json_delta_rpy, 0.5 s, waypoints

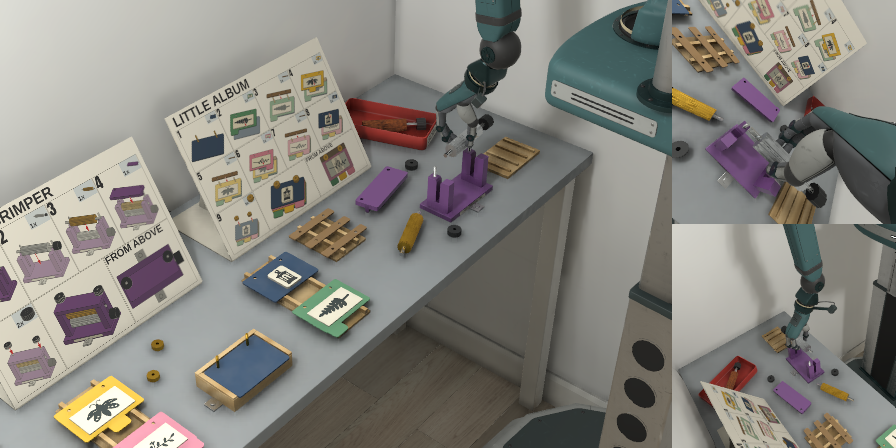R 431 -1 143, -18 -12 -98, 97 14 -20, 22, tips 16 29 124, 24 66 126, 7 66 125. Base. Camera -638 1428 1280, 56 -56 -61, -72 -70 -1

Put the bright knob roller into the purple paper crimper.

{"arm": {"position": {"x": -3.0, "y": 15.2, "z": -13.5}, "rotation": {"roll": 3.6, "pitch": -3.7, "yaw": -5.3}, "grip": 0.08, "thumb": {"thumb_x": 3.5, "thumb_y": 27.0, "thumb_z": -10.1}, "index": {"index_x": -1.6, "index_y": -14.5, "index_z": -4.8}, "middle": {"middle_x": -1.0, "middle_y": -12.7, "middle_z": -5.3}}, "base": {"forward": -0.1, "left": 0.0, "turn_left": 0.0}}
